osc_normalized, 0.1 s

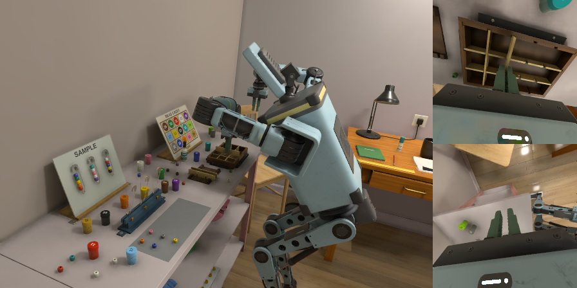R 380 -424 183, 1 -1 -100, -100 2 -1, 13. L 403 -46 52, 0 0 -100, 0 -100 0, 3. Base. Camera -43 1348 677, 32 -87 -38, -92 -37 8

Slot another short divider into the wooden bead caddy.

[0.000, 0.000, 0.000, 0.000, 0.000, 0.000, 0.77, -0.001, 0.000, -0.008, 0.000, 0.000, 0.000, 1.00, 0.000, 0.000, 0.000]
